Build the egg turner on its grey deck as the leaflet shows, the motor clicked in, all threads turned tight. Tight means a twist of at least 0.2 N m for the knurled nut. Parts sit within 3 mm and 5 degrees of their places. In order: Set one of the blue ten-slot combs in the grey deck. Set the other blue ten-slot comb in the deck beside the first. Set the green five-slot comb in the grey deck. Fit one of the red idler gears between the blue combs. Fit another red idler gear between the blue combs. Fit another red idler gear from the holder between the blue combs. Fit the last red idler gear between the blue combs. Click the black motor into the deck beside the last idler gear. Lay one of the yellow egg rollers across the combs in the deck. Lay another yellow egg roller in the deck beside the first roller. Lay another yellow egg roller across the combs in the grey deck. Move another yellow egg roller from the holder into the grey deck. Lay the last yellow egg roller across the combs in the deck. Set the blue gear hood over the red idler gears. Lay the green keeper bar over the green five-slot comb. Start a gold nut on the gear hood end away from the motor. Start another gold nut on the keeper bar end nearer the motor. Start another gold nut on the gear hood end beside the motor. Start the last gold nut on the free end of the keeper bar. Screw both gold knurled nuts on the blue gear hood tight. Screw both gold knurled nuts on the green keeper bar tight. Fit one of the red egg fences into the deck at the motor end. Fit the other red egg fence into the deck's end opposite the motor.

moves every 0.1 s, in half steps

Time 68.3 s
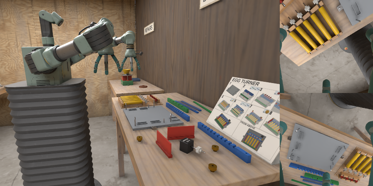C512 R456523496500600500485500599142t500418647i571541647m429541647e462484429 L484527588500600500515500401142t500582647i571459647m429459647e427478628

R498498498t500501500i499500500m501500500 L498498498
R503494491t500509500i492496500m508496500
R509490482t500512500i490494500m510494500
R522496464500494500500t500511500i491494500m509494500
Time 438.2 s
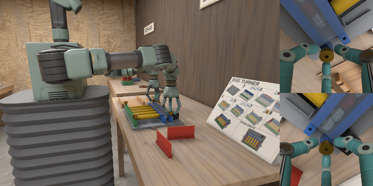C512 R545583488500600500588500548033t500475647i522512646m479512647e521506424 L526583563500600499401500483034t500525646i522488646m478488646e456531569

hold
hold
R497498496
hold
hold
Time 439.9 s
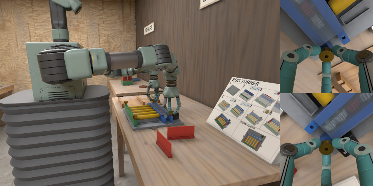C512 R545583488500600500586500552024t500480647i517510647m482510647e521506424 L526583563500600500401500489024t500520647i517490647m482490646e456531569

R500500498500568500500t500505498i495497498m507496497 L500498498500566500500t500497499i496502499m503501499
R499500496500608500500t500512496i489494494m515491493 L498498498500606500500t500490496i490506494m511506495
R499500496500638500500t500514495i486493492m517489491 L498498498500638500500t500484492i483511489m517509490
R497498496500652500500 L498496498500652500500t500483492i482512488m519510489
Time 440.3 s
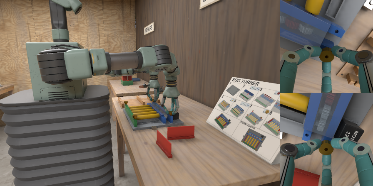C512 R545583488500600500600500497021t500482646i516508646m484510647e521506424 L526583563500600500410500544020t500518646i515490646m483491646e456528570

R498498498500656500500t500513494i485494492 L500496498500656500500
R498498498500658500500t500514493i483493490m517487489 L500496498500658500500i483513489
R498498498500658500500t500516493i481491489m519486488e501518496 L500496498500658498500
R497498496500658500500t500516492i480491488m520485487 L500496498500658500500
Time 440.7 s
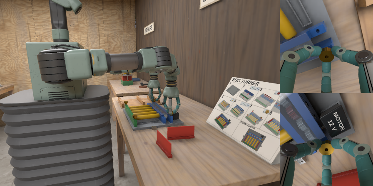C512 R545583488500600500562500421020t500482646i516509646m484510647e521508424 L526583563500600499476501597020t500518646i515491646m484491646e456524570

R497498496500658500500 L500496498500658500500
R497498496500658498500 L500496498500658500500
R497498496500660498500 L500496498500660498500
R498498498500660500500 L500496498500658498500
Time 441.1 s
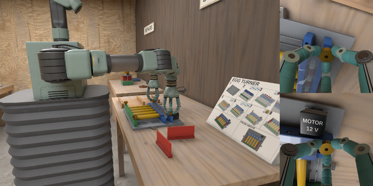C512 R545583488500600499489499401020t500482646i516509646m484510647e521510424 L526583563499600500551501586020t500518646i515491646m484490646e457519571

R498498498500658500500 L499496496500658500500
R498498498500658500500 L499496496500658500500
R498498498500658500500 L499496496500658500500
R498498498500658500500 L499496496500658500500m517512490
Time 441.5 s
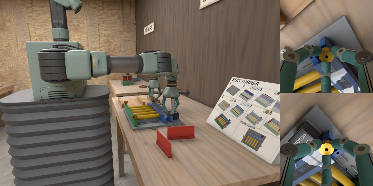C512 R545583488499600500411499455020t500482646i516509646m484510647e521512423 L526583563499600500600501505020t500518646i515491646m484490646e457516571

R498498498500658500500 L499496496500658500500
R498498498500658498500i479491488m519484487 L499496496500660500500
R498498498500658498500e499524496 L499496496500660500500
R498498498500658500500 L499496496500658500500
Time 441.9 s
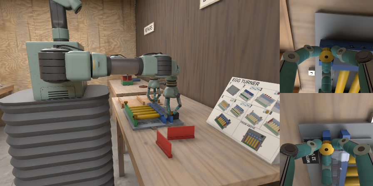C512 R545583488500600500408500540020t500482646i516509646m484509647e522514423 L526583563500600501567501426020t500518646i515490646m484491646e457513571

R498498498500658500500 L499496496500658500500
R498498498500658500500 L497496496498658500500
R498498498500658500500 L497496496500658500500
R500498498500658500500 L497496496500658500500i483514488m518511489
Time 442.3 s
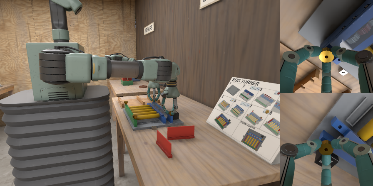C512 R545583488499600500472500596020t500482646i515509646m484509647e522518422 L526583563500600500486501401020t500518646i515490646m484491646e458510571

R500498498500658500500 L497496496500658500500
R500498498500652500500 L498496498500650500500
R500498498500610498500 L498496498500610500500
R500498498500562498500 L498496498500562500500
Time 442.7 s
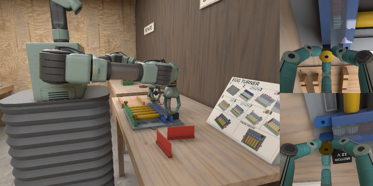C512 R545583488500600500546500589020t500482646i515509646m484509647e521521422 L526583563501600500422501438020t500518646i515491646m484491646e458508571

Rt500514493i482493490m518487489
Rt500516492i480491488m520486487
R499498496502502500500
hold
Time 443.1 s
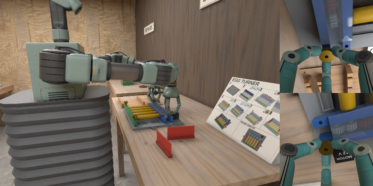C512 R545583488500600500551500586020t500482646i515509646m484509647e521521422 L526583563501600500418500443020t500518646i515491646m484491646e458508571

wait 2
Rt500515493i482492490m518486489
Rt500512495i486494493m514489492 Lt500488495i487511492m513509493
R500498498500498500500t500504499i495498498m505496498 Lt500496498i495504498m505503498
R500498498500496500500t500499500i501500500m499500500 L497496496500496500500t500501500i501500500m499500500
R500498498500490500500t500498500i502501500m498501500 L497496496500490500500t500502500i502499500m498499500
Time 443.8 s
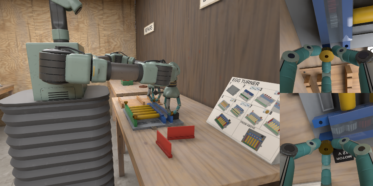C512 R545583488500600500550500587023t500480647i517509646m483510647e521521422 L526583563501600500419500441023t500520647i517490647m483490646e458508571

R499498496500476500500t500497500i502502500m497502500 L499498496500476500500t500503500i502499500m497499500
R497498496500438500500t500496499i503502499m496502499 L499498496500440500500t500504500i503498500m497498500
R497498496500394500500t500496500i504503500m496502500 L500498498500400500500
R498498498500362500500t500497500i503502500 L498498498500370500500i503498500
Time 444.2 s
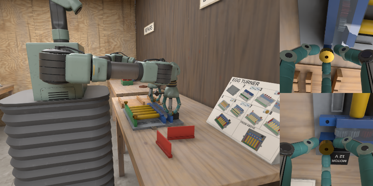C512 R545583488500600500515500599032t500476647i520512646m479512646e521520422 L527583563500600500444500417030t500524647i520489647m480488646e458509571

R498498498500348500500m499501500 L498498498502356500500t500501500m499499500
R498498498500342500500 L498498498500352500500
R498498498500340500500 L498498498500350500500
R498498498500340500500 L498496498500350500500i501500500m499500500
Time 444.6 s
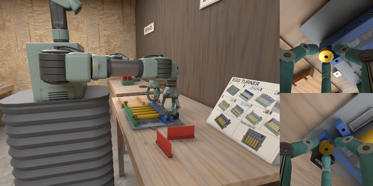C512 R545583488500600500434500575034t500475647i521513646m479512646e522516422 L526583563500600500523500403033t500524647i521488647m479488646e457511571

R498498498500340500500 L500496498500350500500
R497498496500342500500 L497498496500350500500
R498496498500342500500 L500498498500350500500
R498498498500342502500e496492503 L497498496500350500500
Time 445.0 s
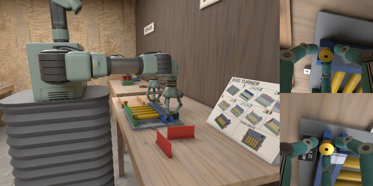C512 R545583488500600500400500496034t500475647i521513646m479512646e522513423 L526583563500600500588500452033t500525647i522488647m478488646e457513571

R498498498500340502500 L498498498500350500500
R499498496500340500500 L499498496500350500500
R499498496500340500500 L500498498500350502500
R500498498502340500500 L499498496500350502500
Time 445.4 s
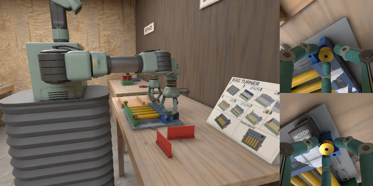C512 R545583488500600499440499420034t500475647i521513646m479512646e521511423 L526583563499600500595501533033t500525647i522488647m478488646e457516571

R497498496500340500500 L498498498500350502500
R498498498500340500500 L497498496502350500500
R497498496500340500500 L498498498502350500500
R498498498500342500500 L498496498502350500500
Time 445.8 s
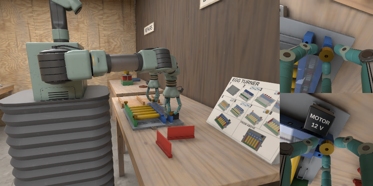C512 R545583488500600499524499403034t500475647i521513646m479512646e521509424 L526583563500600500539500592033t500525647i522488647m478488646e457519571

R499498496500342500500 L498496498500350500500
R499498496500342500500 L499496496500350500500e501532494
R499498496500340500500 L499498496500350500500
R498498498500340502500 L499498496500350500500
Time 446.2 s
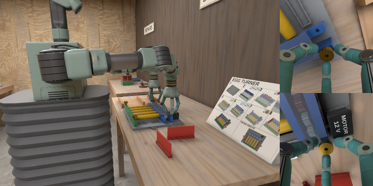C512 R545583488501600500590499457034t500475647i521513646m479512646e521507424 L526583563500600499458501591033t500525647i522488647m478488646e456523570

R498498498500340502500 L498498498500350500500
R498498498500340500500 L498498498500350500500
R498498498500350500500 L500498498500350500500
R497498496500390500500 L499498496500350500500
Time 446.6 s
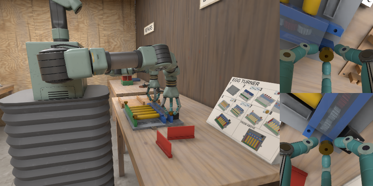C512 R545583488500600500591500541034t500475647i521513646m479512646e521506425 L526583563500600499405501530033t500525647i522488647m478488646e456528570

R499498496500438500500 L499498496502358500500
L498498498502396500500
L498498498500442500500
hold
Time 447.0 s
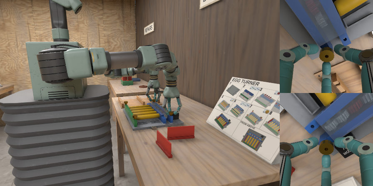C512 R545583488500600500582500557034t500475647i521513646m479512646e521505425 L526583563500600500403500475033t500525647i522488647m478488646e456531569

R498498498 L498498498500494500500
hold
hold
hold
Rt500505500i497498500m504498500 L499498496500502500500t500495500i495502500m504502500
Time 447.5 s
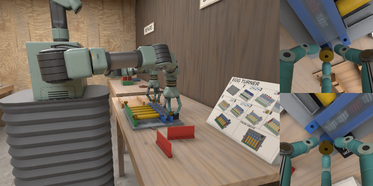C512 R545583488500600500583500556034t500475647i521513646m479512646e521505425 L526583563500600500403500474033t500524647i522488647m478488646e456531569

R497498496500502500500
R497498496500506500500t500505500i497498500m504498500 L499496496500506500500t500495500i495502500
R497498496500508500500t500505500i496498500m504498500 L498496498500508500500t500495500i495503500m504502500
R500498498502516500500t500505500i497498500m504498500 L498496498500516500500t500500499i496503500m504502500
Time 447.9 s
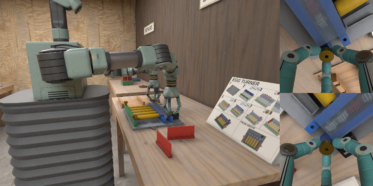C512 R545583488500600500584500554024t500481647i518511646m482510647e521505425 L526583563500600500403500477024t500520647i517490647m482490647e456531569

R500498498502528500500t500501500i496498500m500499500 L500498498500528500500t500498500i499501500m501500500
R500498498502564500500t500505498i495497498m506496497 L500498498500566500500t500490496i489507494m510506495
R500500498500602500500t500514493i485492492m516490491e500512500 L498498498500604500500t500481492i479512487m520511488
R500498498500632500500t500521488i477487485m524486484 L498498498500634498500t500476487i473516480m527515481
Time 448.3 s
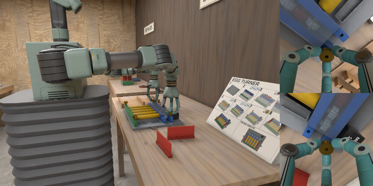C512 R545583488500600500598500519021t500482647i516509646m484510646e521506424 L526583563500600499401500515020t500518647i514490646m483491646e456529569

R500498498500644500500t500517491i481490489m519488488 L500498498500646498500i474516481
R500498498500648500500m518488489 L500496498500650498500i475517482
R500498498500648500500t500518491i479489488m521486487 L500496498500652500500t500479488m526514483
R500496498500648500500t500520489i477488485m523485484 L500496498500652500500
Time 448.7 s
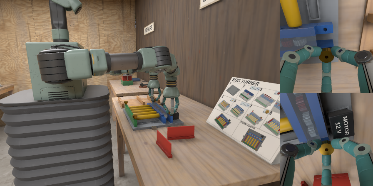C512 R545583488500600500581500442020t500483646i516509646m484510646e521507424 L526583563500600499445501583019t500518646i514490646m484491646e456525570

R500496498500650500500t500521488i476487484m524484483 L500496498500652500500
R499496496500650500500t500522488i475486483m525483482e502514498 L500496498500652498500e504480501
R497496496500650498500 L500496498500652498500
R497496496500650498500 L499496496500652498500
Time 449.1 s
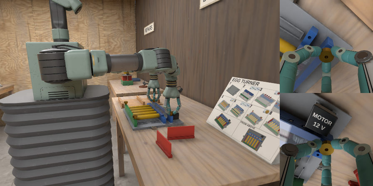C512 R545583488500600500512500401020t500483646i516509646m484510646e521509424 L526583563500600499526501597019t500517646i515490646m484491646e456522571

R497496496500650498500 L499496496500652500500
R497496496500648500500 L499496496500652500500
R497496496500648500500 L499496496500652500500
R497496496500648500500 L499496496500654498500
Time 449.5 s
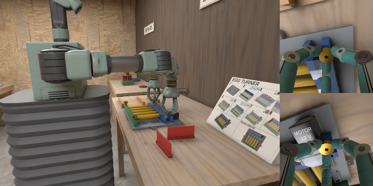C512 R545583488500600499435499424020t500483646i516509646m484510646e521511423 L526583563499600500589501545019t500517646i514490646m484491646e457518571

R498496498500650500500 L499496496500654498500
R498496498500650500500 L499496496500654500500
R498496498500650500500e498522500 L499496496500652500500
R498496498500650500500t500516492i480491489m518486489 L499496496500652500500
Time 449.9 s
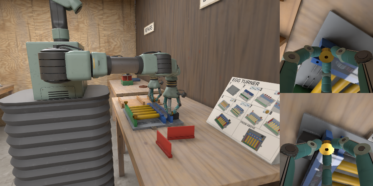C512 R545583488499600500400499497020t500483646i517508646m485510646e521513423 L526583563499600500593501462019t500517646i514490646m484491646e457515571

R497496496500642500500t500515492i480492489m516486489 L497496496500644500500
R497496496500604498500t500516492i478492488m517485489 L497496496500606500500i476519482
Rt500519490i475491485m519483486 L497496496500560500500m528513482
R497496496500524500500t500521489i473490483m521481484
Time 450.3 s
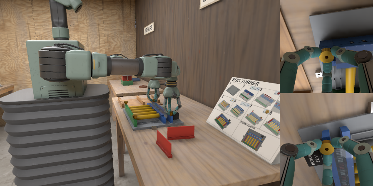C512 R545583488500600500413500549020t500482646i517507646m486511646e521515423 L527583563500600500559501419020t500517646i513489646m483492646e458512571

Rt500522488i471490482m522480483
Rm521479483
Ri471491482 Li478520482m528511483
R497496496500522500500 L497496496500526500500
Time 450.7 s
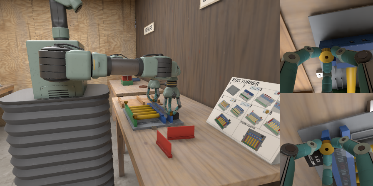C512 R545583488499600500414500551020t500483646i517507646m486511646e521515423 L527583563500600500558501418020t500517646i513489646m483492646e458512571

R497496496500558500500 L497496496500574500500
R497496496500574500500 L497496496500592500500
R497496496500558500500i470492482m520478483 L497496496500572500500i478521482m529511482
hold
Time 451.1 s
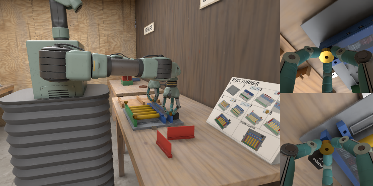C512 R545583488499600500434500575020t500482646i517507646m486511646e521516422 L527583563500600500521500402020t500517646i513489646m482493646e458511571

hold
Li479523482m530509482
Ri469493482m519476483
L497496496500508500500
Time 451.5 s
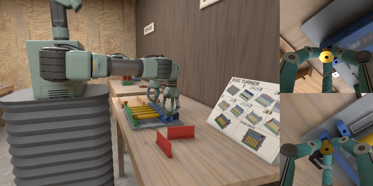C512 R545583488499600500436500577020t500482646i517507646m486511646e521517422 L527583563500600500518500402020t500518646i513489646m482493646e458511571

L497496496500540500500
L497496496500572500500
Rt501522488i469494482m519476483 L497496496500570500500t499479489i480524482m530508482
hold
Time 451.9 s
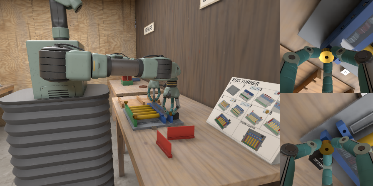C512 R545583488499600500436500577020t500482646i517508646m486511646e521517422 L527583563500600500488500401020t500518646i513489646m482493646e458510571

Lt499479489i481525482m531506482
Rt501522488i469494482m519475483
hold
Lt499479488i481527481m532505481
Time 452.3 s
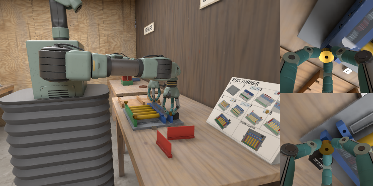C512 R545583488499600500436500577020t500482646i517508646m485510646e521517422 L527583563500600500484500401020t500518646i513488646m482493646e458510571

Rt500511495i484495493m512489493 Lt500489495i488513492m516505493
Rt500501500i500499500m501500500 Lt500499500i499500500m500501500
Rt500498500i501501500m499501500 Lt500501500i501499500m499499500
Rt500497500i502502500m498501500 Lt500502500i503499500m498498500
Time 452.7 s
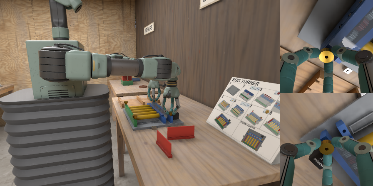C512 R545583488499600500436500577024t500480647i519508646m484512647e521516422 L527583563500600500484500401024t500520647i514486646m480493646e458510571

Rt500497499i502503499m497501499 Lt500503499i504500499m498497499
Rt500495500i504504500m495501500 Lt500506500i507499500m496495500
Ri503503500m495501500 L498498498t500505500i507500500m497495500
Lm499497501
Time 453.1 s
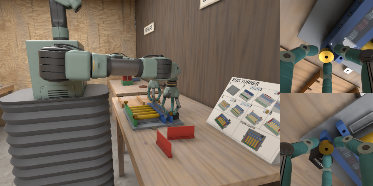C512 R545583488499600500436500577033t500475647i522511646m479513646e521516422 L526583563500600500483500401035t500525647i520486646m477489646e458510571

Ri501502500 Li503501500m501498500
R498498498t500499500m499500500
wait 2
R498480498i499500500 L498478498
R497458496502496498500 L498458498500496498500
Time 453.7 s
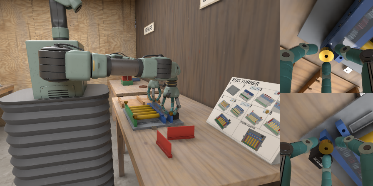C512 R545582488499600500436500577036t500474647i522513646m478513646e521516423 L526582563500600500483500401035t500526647i522487646m478487646e458509571

R497430496502470498500t500501500 L497434496500470498500
R497412496500440500500 L495422497502438500500
R495406497500404500500 L491418496502402500500
R493406495500378500500 L485418495500378500500
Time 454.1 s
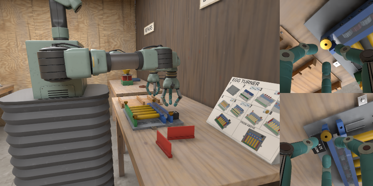C512 R545569488500600500414500551035t500475647i522513646m478513646e522507422 L526570563500600501518501402035t500526647i522487646m478487646e456504571

R489408494500362500500 L472426491500362500500
R484410493500354500500 L459436487500356500500
R474414490500352500500 L446454483500354500500
R463420488500352500500 L434470481500354500500
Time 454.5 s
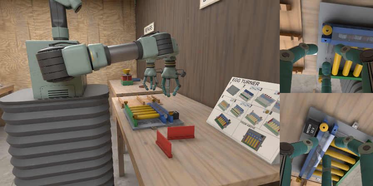C512 R542555487500600500404500474035t500475647i522513646m478513646e521495421 L519561561500600500583500444035t500526647i522487646m478487646e451501574

R447438485500352500500 L427484479500354500500
R432454482500352500500e501456471 L423494479500354502500
R421472478500352500500e505470469 L423498477500354502500
R416482474500352500500 L423498477500354500500
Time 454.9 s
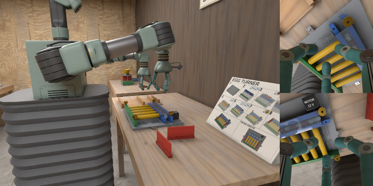C512 R532547485500600500454500411035t500475647i522513646m478513646e521486416 L507560558499600500598500522035t500526647i522487646m478487646e442504578

R414488475500352500500 L423498477500354500500
R414488473498354500500 L423498479500354500500
R412490475498354500500 L423498479500354500500
R412490473498354502500 L423498479500354500500
